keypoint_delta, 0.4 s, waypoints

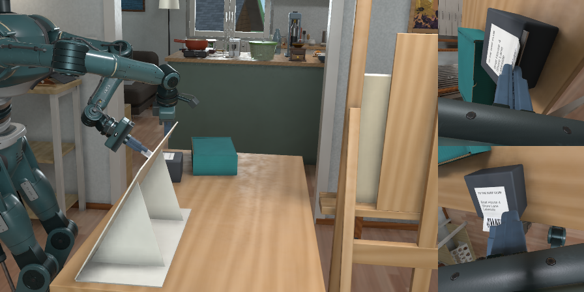R -155 409 1545, -3 93 37, 7 38 -92, 0. L -248 495 1639, 82 57 0, -57 82 0, 0. Base. Camera 590, 1 28 96, 100 -2 0

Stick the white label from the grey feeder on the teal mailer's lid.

R499500501500501499500501499 L487464500502497500497505500 B500500500
